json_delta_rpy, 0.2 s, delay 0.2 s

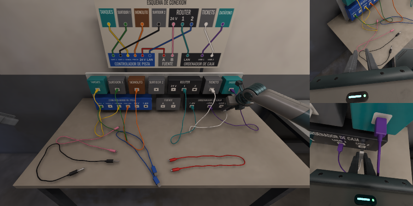R 789 -452 70, 56 0 -83, 0 -100 -1, 16. L 504 553 245, 47 -33 -82, -57 -82 0, 29. Base. Head 0 36. Camera 140 0 590, 81 0 -59, 0 -100 0

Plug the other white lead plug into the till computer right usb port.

{"right": {"position": {"x": 0.9, "y": 0.1, "z": 0.6}, "grip": 0.00}}
